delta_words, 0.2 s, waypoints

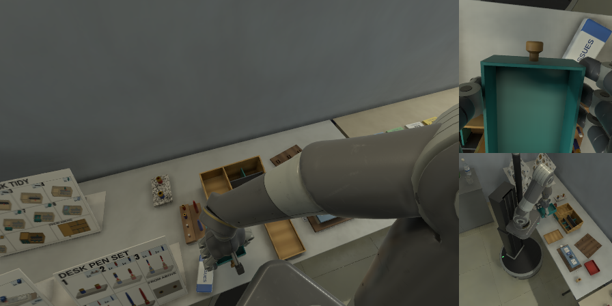R -8 713 145, 3 100 -6, -93 0 -36, 93, tips 0 -63 176, 30 54 178, 0 54 178, -30 53 178. Base. Head 38 53. Camera 876, 0 80 60, 100 0 0

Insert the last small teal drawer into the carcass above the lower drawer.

R right 19 down 37 away 12 tipnear 3 cw 1 tipright 1 close 15t500521499i500488499m500488499r500488499 B500500500 E501500
